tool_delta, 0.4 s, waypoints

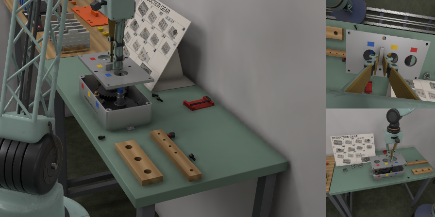R -121 682 1631, 1 100 -1, -43 1 90, 13. Base. Camera 869, 2 46 89, 100 -5 0

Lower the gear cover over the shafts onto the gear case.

R500500544499501500487 B500500500
